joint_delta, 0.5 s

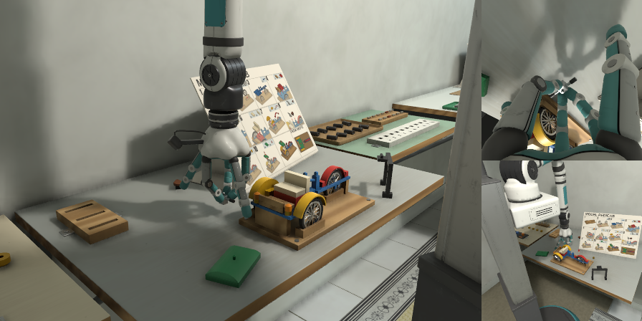R joints -34 74 104 3 2 101, 395 229 45, 0 0 -100, 34 -94 0, 8, tips 0 -12 145, 98 -32 141, 7 10 146, -6 11 146, -100 -33 140. Torso joints 976. Base. Camera -358 525 388, 87 -38 -31, -41 -91 0

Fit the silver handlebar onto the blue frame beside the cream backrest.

R528358658425491566518t500534469i498501501m483472474r516470472l499500500 B500500500
